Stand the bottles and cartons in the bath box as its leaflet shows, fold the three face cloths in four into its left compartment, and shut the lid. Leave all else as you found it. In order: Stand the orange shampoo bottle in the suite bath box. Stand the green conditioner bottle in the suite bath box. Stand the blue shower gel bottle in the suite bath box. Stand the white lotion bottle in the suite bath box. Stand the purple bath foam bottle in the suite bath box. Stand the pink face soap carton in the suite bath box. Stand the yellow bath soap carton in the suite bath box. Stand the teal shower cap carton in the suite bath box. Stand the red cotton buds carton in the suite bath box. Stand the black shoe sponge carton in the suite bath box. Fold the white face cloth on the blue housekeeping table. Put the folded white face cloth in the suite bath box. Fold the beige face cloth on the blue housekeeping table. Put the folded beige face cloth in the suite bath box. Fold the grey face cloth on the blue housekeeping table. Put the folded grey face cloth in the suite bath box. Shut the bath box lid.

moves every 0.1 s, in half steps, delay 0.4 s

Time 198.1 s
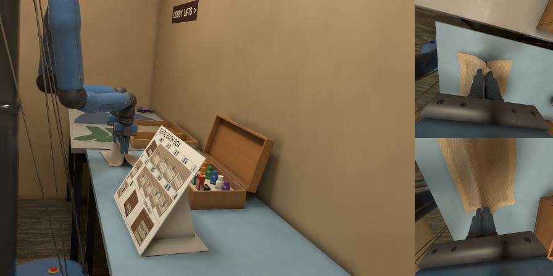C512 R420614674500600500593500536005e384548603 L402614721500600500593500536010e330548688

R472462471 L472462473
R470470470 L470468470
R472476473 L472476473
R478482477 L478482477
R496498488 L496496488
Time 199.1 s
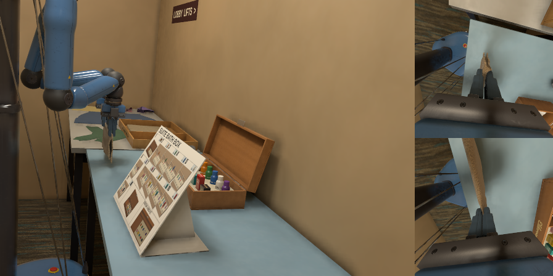C512 R409594661500600500593500536005e377549589 L391594708500600500593500536010e315545685

R535530510497500508500 L534530512497500509500
R535532510497500509500 L536530513497500508500
R536532513497500509500 L536532513497500508500
R536532513497500509500 L536532513497500509500
R535532510497500509500 L536532513496500511500
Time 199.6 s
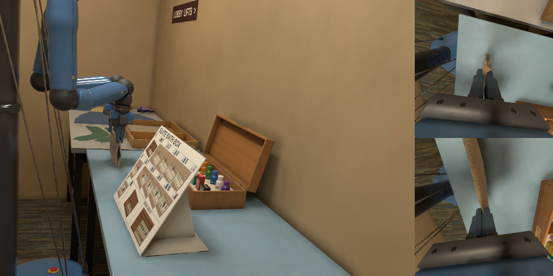C512 R418602664497600498593504536005e380549595 L400602711496600499593504537010e325548688

R533532510497500509500 L532532512496500511500
R530532511494500511500 L528532510496500511500
R528532510493500512500 L528532510496500511500
R528532510495500513500 L528532510496500511500
R528532510496500511500 L528532510496500511500
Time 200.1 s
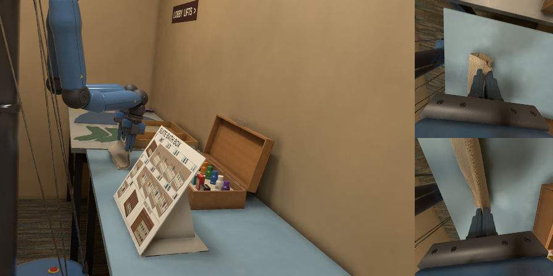C512 R427611667487599495592514536005e388548605 L410611714487599495592514536010e341549693

R527532508496500511500 L528532510496500511500
R525530507495500513500 L526530510496500511500
R521524508497500509500 L521524508497500509500
R515516505498500506500 L513516505498500506500
hold
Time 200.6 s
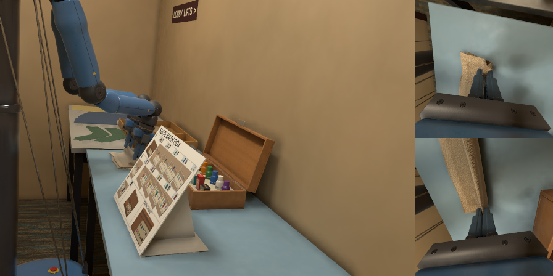C512 R436621670476597490590526535005e400543617 L418621717476597491590526535010e358548698

L500500500500502500500
hold
R499500497 L498498499500500500500
hold
hold
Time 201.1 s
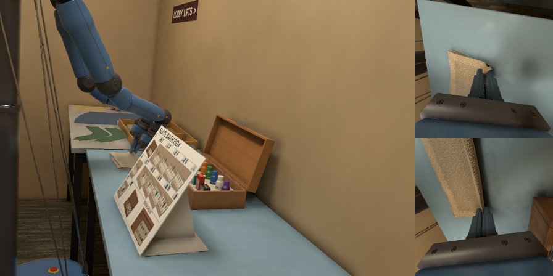C512 R441627672468594488588534534005e410536626 L423626719468594488587534535010e369544702

R500500500499500502521 L502500501500500500520
L500500500
hold
hold
hold
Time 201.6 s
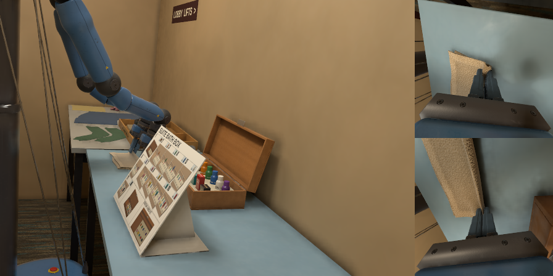C512 R440627672469594488588534534005e410536626 L422626719468594488588534534010e369544702

hold
hold
R502494501 L500496500
R502488501 L502488501
R504478501 L504478501
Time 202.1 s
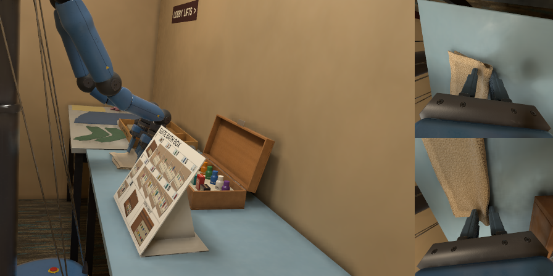C512 R440627672468594488587534534026e411536626 L422626719468594488588534534030e369544702

R504470501500500500504 L506468502500498500503
R503466503501496498500 L502466505500496500500
R500466506501490496508 L497466509501492498507
R494470511504484495500 L488466517504484495500
R488472510505476493513 L481466523507476492505
